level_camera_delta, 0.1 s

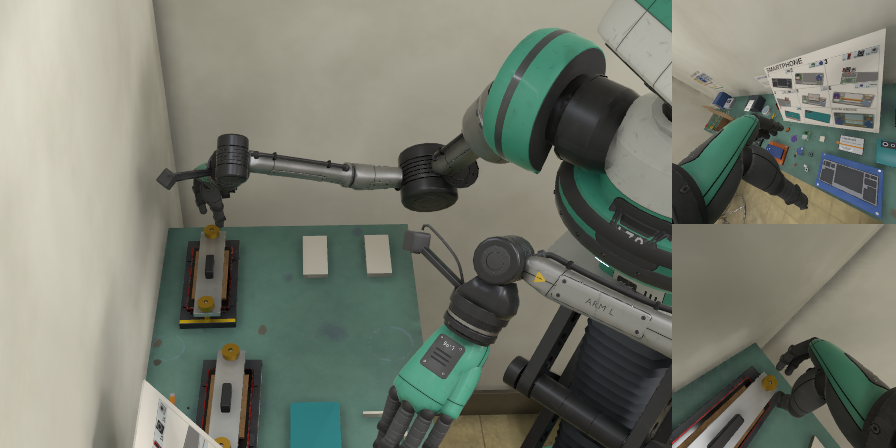R -211 1094 1239, -2 100 0, -37 0 93, 29, tips 8 25 123, 25 69 125, 5 70 125, -10 41 58, -22 42 52. L 96 870 631, 0 100 0, 68 0 73, 96, tips 15 12 123, 21 -106 124, 4 -106 125, -13 -107 122, -28 -104 102. Base. Camera 1183, 0 67 74, 100 -1 0

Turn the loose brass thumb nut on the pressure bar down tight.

R517463501500470500524t506487501i499513500m501512500r500499503l501497504 L501500501500500500500 B500500500
